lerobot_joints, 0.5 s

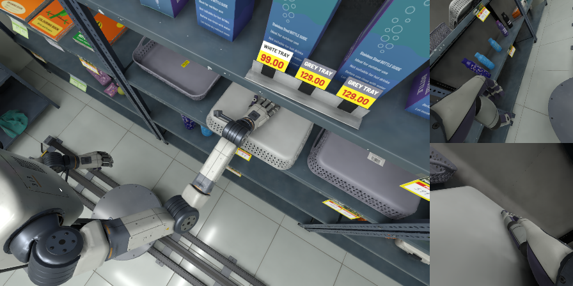R joints 42 21 -14 71 19 -52 7, 770 -304 911, 34 -1 -94, 94 0 34, 30, tips 55 104 74, 27 144 97, 4 154 101, -18 145 96, -39 123 86. L joints -52 19 -14 124 9 -28 -19, 197 141 674, 12 0 -99, -82 56 -10, 41, tips 15 -19 124, 21 -75 126, 4 -74 125, -12 -75 122, -27 -77 109. Torso joints 700. Base. Camera 352 -458 1767, 24 23 -94, 65 -76 -2
{"right_j1.pos": 41.6, "right_j2.pos": 20.6, "right_j3.pos": -13.9, "right_j4.pos": 70.5, "right_j5.pos": 19.2, "right_j6.pos": -51.7, "right_j7.pos": 7.3, "right_grip.pos": 31, "right_thumb_x.pos": 54.7, "right_thumb_y.pos": 104.4, "right_thumb_z.pos": 74.3, "right_index_x.pos": 26.6, "right_index_y.pos": 143.8, "right_index_z.pos": 96.7, "right_middle_x.pos": 4.4, "right_middle_y.pos": 154.5, "right_middle_z.pos": 100.9, "right_ring_x.pos": -17.7, "right_ring_y.pos": 145.5, "right_ring_z.pos": 96.4, "right_little_x.pos": -39.5, "right_little_y.pos": 122.6, "right_little_z.pos": 85.8, "left_j1.pos": -51.8, "left_j2.pos": 18.8, "left_j3.pos": -14.3, "left_j4.pos": 124.4, "left_j5.pos": 9.4, "left_j6.pos": -27.9, "left_j7.pos": -18.8, "left_grip.pos": 42, "left_thumb_x.pos": 15.3, "left_thumb_y.pos": -18.9, "left_thumb_z.pos": 124.0, "left_index_x.pos": 20.7, "left_index_y.pos": -74.6, "left_index_z.pos": 125.6, "left_middle_x.pos": 4.2, "left_middle_y.pos": -74.3, "left_middle_z.pos": 125.3, "left_ring_x.pos": -12.2, "left_ring_y.pos": -75.2, "left_ring_z.pos": 121.6, "left_little_x.pos": -27.4, "left_little_y.pos": -76.8, "left_little_z.pos": 109.4, "t1.pos": 699.8, "forward.pos": 0.0, "left.pos": 0.0, "turn_left.pos": 0.0}

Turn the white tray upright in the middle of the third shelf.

{"right_j1.pos": 30.0, "right_j2.pos": 26.0, "right_j3.pos": -10.5, "right_j4.pos": 88.2, "right_j5.pos": 21.6, "right_j6.pos": -59.2, "right_j7.pos": 9.9, "right_grip.pos": 30, "right_thumb_x.pos": 56.0, "right_thumb_y.pos": 104.2, "right_thumb_z.pos": 74.5, "right_index_x.pos": 27.4, "right_index_y.pos": 143.6, "right_index_z.pos": 95.3, "right_middle_x.pos": 4.4, "right_middle_y.pos": 151.5, "right_middle_z.pos": 104.0, "right_ring_x.pos": -17.7, "right_ring_y.pos": 143.6, "right_ring_z.pos": 99.1, "right_little_x.pos": -40.3, "right_little_y.pos": 122.8, "right_little_z.pos": 84.0, "left_j1.pos": -51.7, "left_j2.pos": 18.7, "left_j3.pos": -14.4, "left_j4.pos": 124.4, "left_j5.pos": 9.4, "left_j6.pos": -28.1, "left_j7.pos": -18.8, "left_grip.pos": 42, "left_thumb_x.pos": 15.2, "left_thumb_y.pos": -19.0, "left_thumb_z.pos": 124.0, "left_index_x.pos": 20.7, "left_index_y.pos": -74.5, "left_index_z.pos": 125.6, "left_middle_x.pos": 4.6, "left_middle_y.pos": -74.2, "left_middle_z.pos": 125.0, "left_ring_x.pos": -12.4, "left_ring_y.pos": -75.4, "left_ring_z.pos": 121.6, "left_little_x.pos": -27.3, "left_little_y.pos": -77.1, "left_little_z.pos": 108.7, "t1.pos": 699.5, "forward.pos": 0.0, "left.pos": -0.1, "turn_left.pos": 0.0}
